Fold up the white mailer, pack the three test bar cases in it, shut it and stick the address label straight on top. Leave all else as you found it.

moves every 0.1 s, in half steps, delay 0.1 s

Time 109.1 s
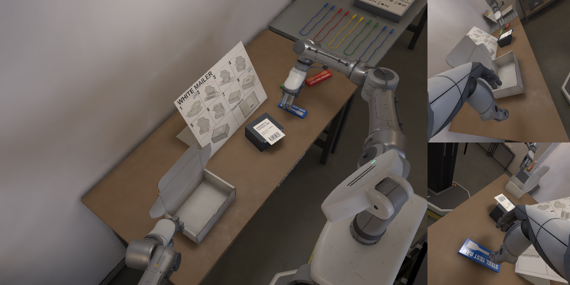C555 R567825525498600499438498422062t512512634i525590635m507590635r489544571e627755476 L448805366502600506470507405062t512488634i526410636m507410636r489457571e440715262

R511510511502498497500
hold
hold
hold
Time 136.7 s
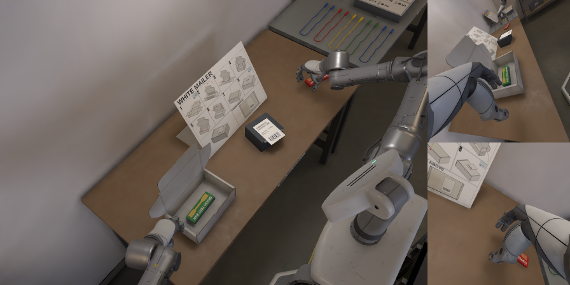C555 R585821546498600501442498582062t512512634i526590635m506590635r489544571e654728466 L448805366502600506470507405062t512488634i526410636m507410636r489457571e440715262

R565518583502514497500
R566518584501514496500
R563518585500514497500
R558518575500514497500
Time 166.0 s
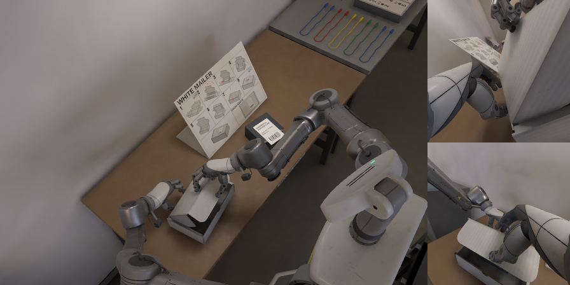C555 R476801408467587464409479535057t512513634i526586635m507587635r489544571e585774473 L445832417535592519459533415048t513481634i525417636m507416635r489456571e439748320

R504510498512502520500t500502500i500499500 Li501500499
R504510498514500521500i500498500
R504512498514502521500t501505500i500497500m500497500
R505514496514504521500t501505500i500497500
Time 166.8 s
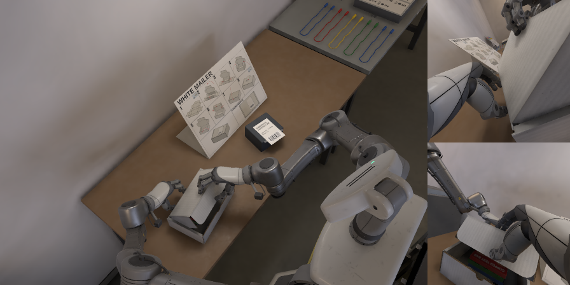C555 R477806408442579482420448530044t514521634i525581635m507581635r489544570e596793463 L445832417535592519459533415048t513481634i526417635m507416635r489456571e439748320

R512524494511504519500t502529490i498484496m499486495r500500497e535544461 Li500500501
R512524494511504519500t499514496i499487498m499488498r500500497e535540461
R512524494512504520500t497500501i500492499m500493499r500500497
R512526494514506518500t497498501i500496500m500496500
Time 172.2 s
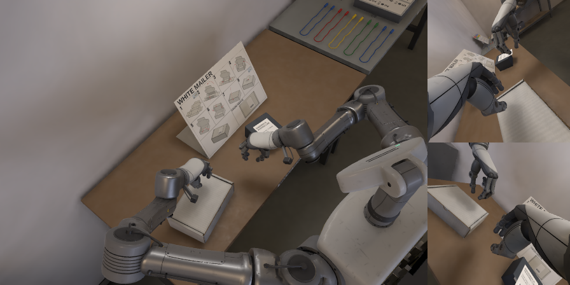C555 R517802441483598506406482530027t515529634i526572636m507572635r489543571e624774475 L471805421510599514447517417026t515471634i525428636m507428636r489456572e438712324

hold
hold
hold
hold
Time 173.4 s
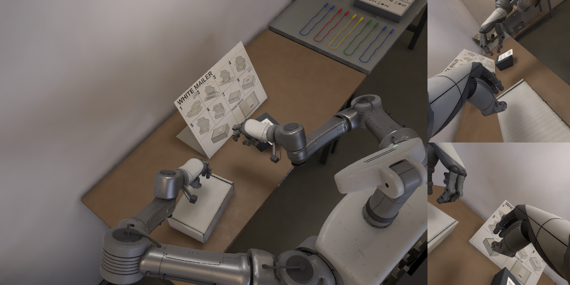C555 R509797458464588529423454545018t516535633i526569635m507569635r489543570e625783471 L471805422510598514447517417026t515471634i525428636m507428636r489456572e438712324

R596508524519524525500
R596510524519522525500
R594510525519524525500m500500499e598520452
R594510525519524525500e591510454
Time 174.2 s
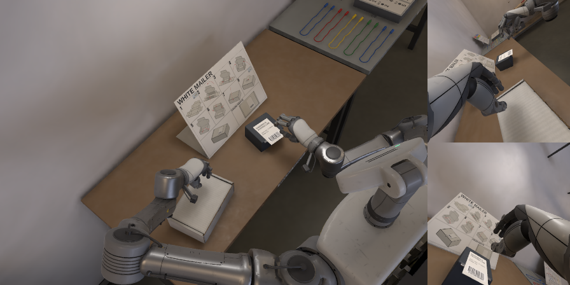C555 R547799471451560564463420547021t515532634i526570635m507569635r489543571e665791452 L471805422510598514447517417026t515471634i525428636m507428636r489456572e438712324

hold
hold
R498536499
R496574502e495524484
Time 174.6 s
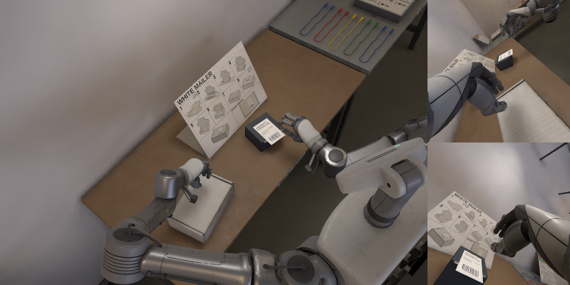C555 R549799472452558566466418547021t515532634i526570635m507569635r489543571e667791451 L471805422510598514447517417026t515471634i525428636m507428636r489456572e438712324

R495590504e491526483
R492586504e487524485
R492574504e487522487
R494556508e486516495
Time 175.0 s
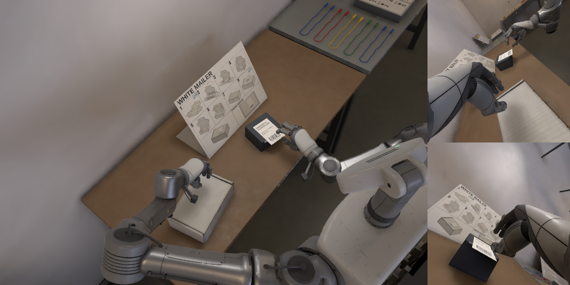C555 R548817473452557566466418546021t515532634i526570635m507569635r489543571e665797447 L471805422510598514447517417026t515471634i525428636m507428636r489456572e438712324

R490534513
R488512516
R486500517
R488498519t500502500m500499501
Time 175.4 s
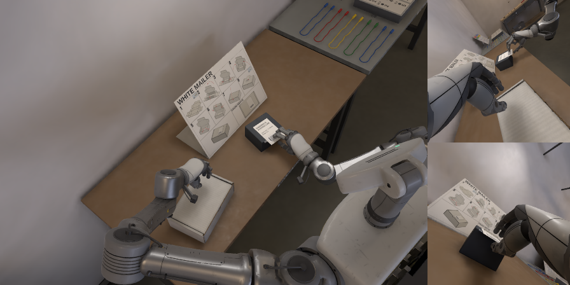C555 R546825476452557566466418546021t515532634i526570635m507569635r489543571e663799446 L471805422510598514447517417026t515471634i525428636m507428636r489456572e438712324

R494494511t501505500i500496500m500496500
R500492500t501505500
R504492495t501505500m500495500
R504494495t501505500i500496500m500495500
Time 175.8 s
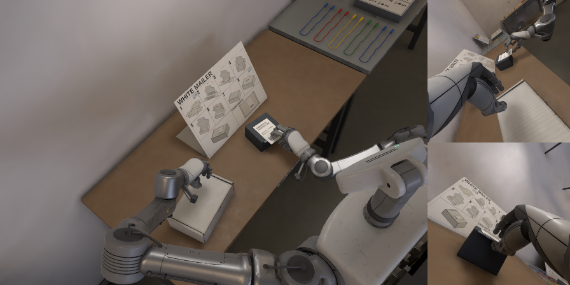C555 R544824478452558566466418547015t516536634i526567635m507566635r489543571e661799448 L471805422510598514447517417026t515471634i525428636m507428636r489456572e438712324

R504494498t501504500i500496500
R504496498t501504500i500496500m500495500
R502496497t501504500i500496500m500495500
R502496497t501504500i500496500m500495500
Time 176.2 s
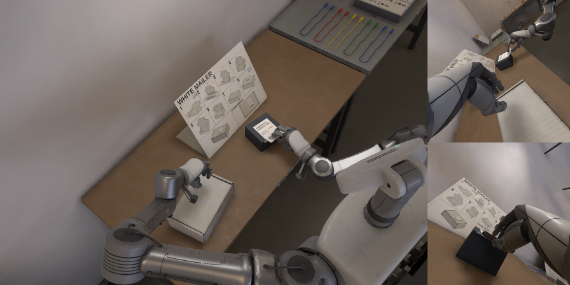C555 R544824478452558566466418547005t517541634i526562635m507561635r489543571e662798447 L471805422510598514447517417026t515471634i525428636m507428636r489456572e438712324

R501494498t501504500i500496500m500496500
R499490502t500502500i500495500m500500499
R496480505i500498500m500498499
R495470506t501509496i499498498m500495497r500500499
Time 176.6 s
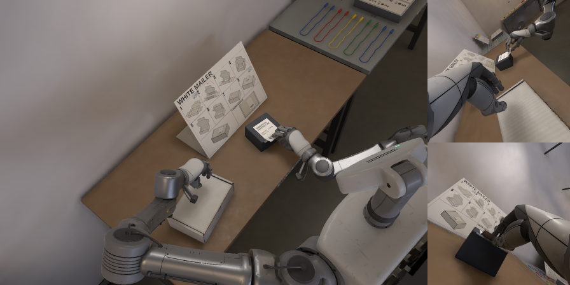C555 R544823478452558566466418547000t517543635i526558635m507558636r489543571e662798448 L471805422510598514447517417026t515471634i525428636m507428636r489456572e438712324

R489454511t502518493i498494497m499491496r500500497e491484521
R484440518t503523490i498492496m499489495e486480527
R480432525t502522491r500500497e484478531
R479428527t502520491i498491496m499491495r500500497e483476532
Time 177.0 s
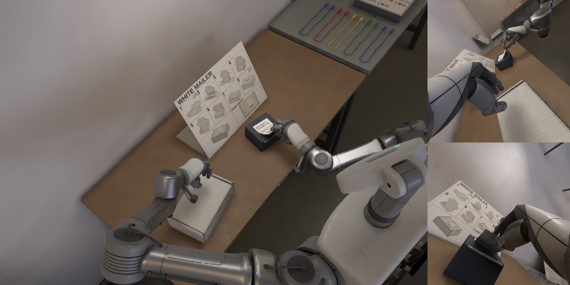C555 R542814481452558566466418547000t518545634i525558635m507556635r489544569e661795451 L471805422510598514447517417026t515471634i525428636m507428636r489456572e438712324

R488412516t502520491r500500497e485470532
R498404503502500501500t502520491r500500497e492470529
R501434498t502520492r500501497
R502476497t502520492r500501497
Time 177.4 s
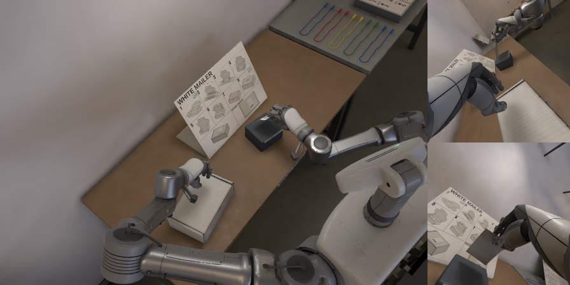C555 R539796485451558566466418546000t518546634i526558635m507556635r489544565e658789458 L471805422510598514447517417026t515471634i525428636m507428636r489456572e438712324

R501494498t502520492r500501497
Rt501520492m499491496r500501498
R496498495t501520492r500501498 L496498495
R471496469498494499500t501520492r500502499 L475494473496498502500
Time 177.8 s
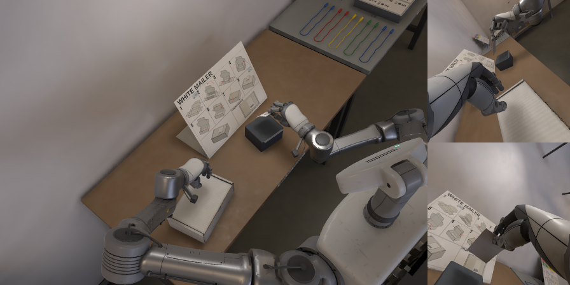C555 R539793485451557566466418546000t518546634i526558635m506556635r489545561e658788459 L471805422510598514447517417026t515471634i525428636m507428636r489456572e438712324

R443494440498490496500t501520492e436530504 L452488450494496505500
R429492425498488496500t501520491e419536503 L443490440492496507500
R426490422498488496500t501520491e414536499 L439496438489496507500
R426492425495486496500t501520491e414532497 L440506441488496506500
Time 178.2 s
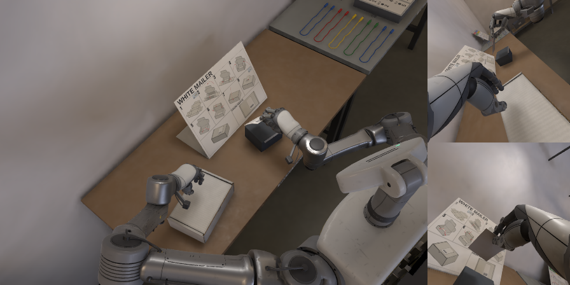C555 R529792474449559562462419545000t518546634i526558635m506556635r489547560e647794459 L463804413507599511448513415026t515471634i525428636m507428636r489456572e438707317

R428492426495486496500t501520492e412528495 L442514445489496507500
R431492426495486496500t501520492e411524491 L443520446489496507500e500502477
R431492426495486496500t501520492e410520488 L448522449489496507500e497514475
R430494428495488496500t500520491e411518484 L469516465e497514485
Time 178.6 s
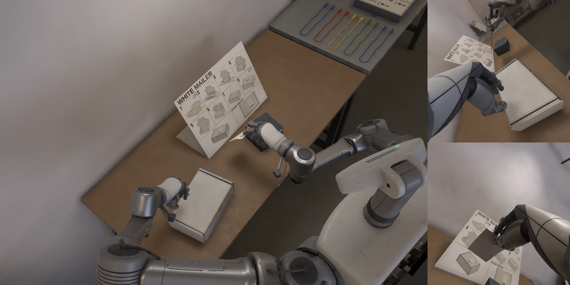C555 R513791458445562556455422543000t518546634i526558635m506556635r489547560e628801457 L450807401502600503450504413026t515471634i525428636m507428636r489456572e439704311

R428496426495486496500t500520491e412514480 L490504487e498506499
R430498428497486498500t500520491e416510478 Le499500507
R432502427497486498500t500520492e418508475
R432502427495486496500t500520492e420506473
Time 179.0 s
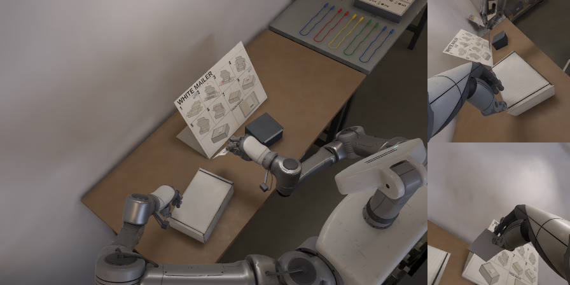C555 R496790442442565549449424541000t518546634i526558635m506556635r489547560e609804453 L445809396500600501451501413026t515471634i525428636m507428636r489456572e439706308

R430502428495486496500t500520492e421502471
R430502428495488496500t500520492e423498468
R431502429497488498500t500520492e427494466
R431502429497486498500t500520491e430492466
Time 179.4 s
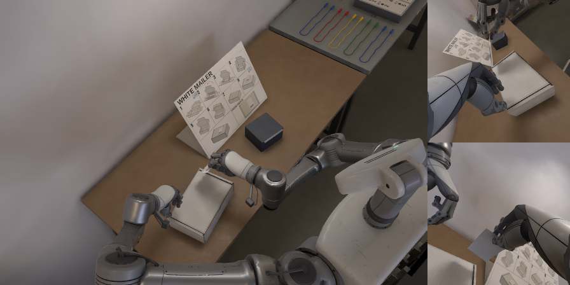C555 R480792426440568541443427538000t518546634i526558635m506556635r489547560e591805446 L445809396500600501451501413026t515471634i525428636m507428636r489456572e439705308

R436502432495486496500t499520491e436492468
R462500458t499520491
Rt499520492
Rt499520492
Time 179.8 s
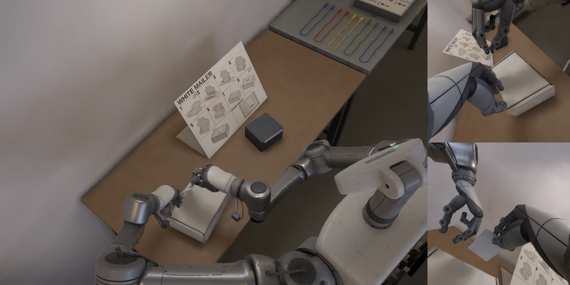C555 R467792412439571535438429535000t518546634i526558635m506556635r489547560e578804439 L445809396500600501451501413026t515471634i525428636m507428636r489456572e439705308

Rt499520492
Rt499520492
Rt499520491
Rt499520491
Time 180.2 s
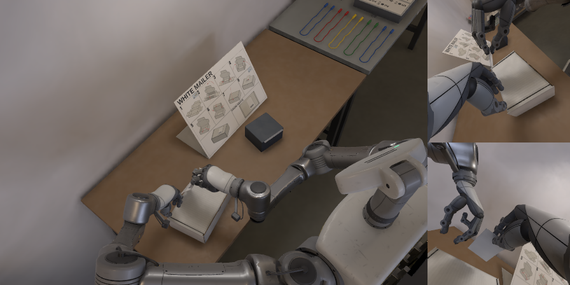C555 R467792413438571535438429535000t518546634i526558635m506556635r489547560e578804439 L445809396500600501451501413026t515471634i525428636m507428636r489456572e439705308

Rt499520491
Rt498519492
Rt498519492
Rt498519492
Rt498520492
R508522509t498520492 L516504515e496512518
R517562524500498500500t498519492 L538514545e494522544
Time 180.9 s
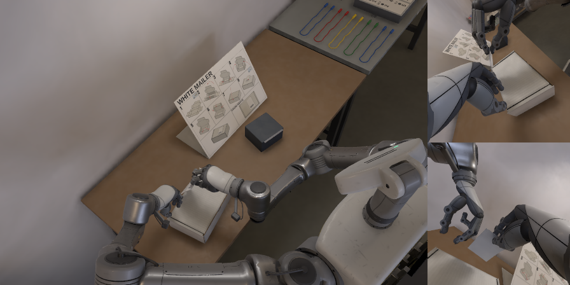C555 R467792413438571535438429535000t518545634i526558635m506556635r489547560e578804439 L445809396500600501451501413026t515471634i525428636m507428636r489456572e439705308

R530584521t498520492 L556522569e494528569
R547582498t498520492 L561524575e498526577
R549570480t498520492 L559524571e503524578
R536562477t498520492 L557524570e507524582
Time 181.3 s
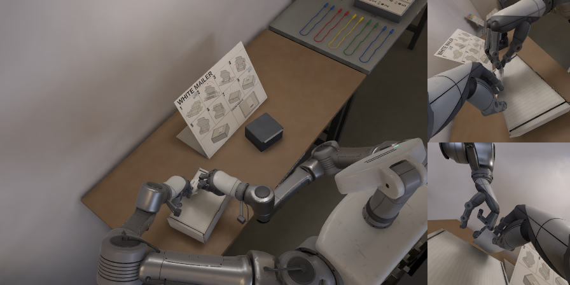C555 R473808415438571534438429535000t518545634i526558635m506556635r489547560e590809440 L454814409500600500451500413026t515471634i525428636m507428636r489456571e438709321

R521546486t497519491i498490496 L544518554e506522561
Rt497519491 L525508527e504516531
Rt497519491 Le501506508
R501498498t497520492m500492496
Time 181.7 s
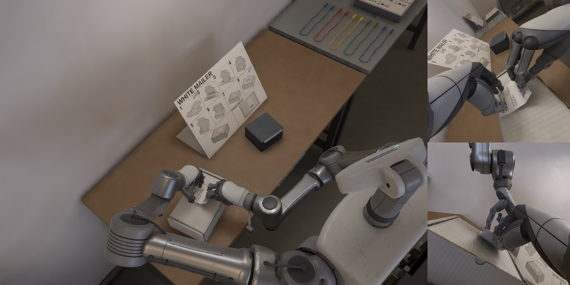C555 R478818412438571534438429534000t518545634i526557635m506556635r489547560e595813437 L463818420500600500451500413026t515471634i525428636m507428636r489456571e439713333

Rt497520492i497492497 L501498498
Rt497520492
R506498502500496500500t497520492 L502502501
R513498500500490500500t497520492i498490496 L502510501
